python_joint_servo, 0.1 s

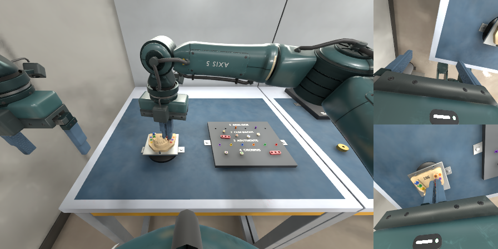R joints 104 6 -90 88 -76 91 -90, 409 56 70, 0 2 -100, -14 -99 -2, 4. L joints -8 125 26 128 -53 81 -134, 311 277 124, 0 0 -100, 0 -100 0, 110. Torso joints 275. Base. Head 0 40. Camera 114 0 352, 77 0 -64, 0 -100 0
right.servo_j([1.808, 0.108, -1.567, 1.544, -1.329, 1.587, -1.566])
right.gripper.move(0.004)
left.servo_j([-0.132, 2.176, 0.453, 2.242, -0.929, 1.406, -2.343])
left.gripper.move(0.110)
torso.move(0.275)
base.move(0.000, 0.000, 0.000)
head.move(0.001, 0.697)

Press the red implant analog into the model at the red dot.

right.gripper.move(0.000)
